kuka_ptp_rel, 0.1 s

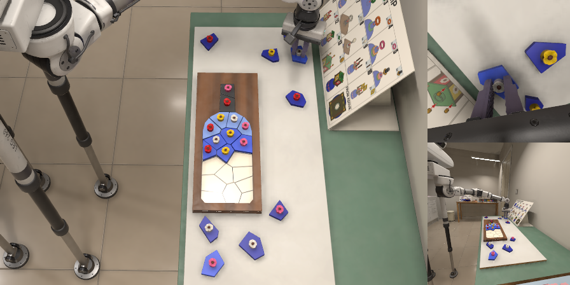R joints -59 91 105 64 82 77 101, 807 302 37, 0 0 -100, -97 25 0, 16. Torso joints 619. Base. Camera 680 -727 1246, -6 50 -86, 99 11 0

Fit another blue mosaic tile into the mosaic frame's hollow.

PTP_REL {A1 -0.49, A2 1.16, A3 -0.61, A4 1.55, A5 -0.48, A6 0.83, A7 0.07}
GRIP(0.3)
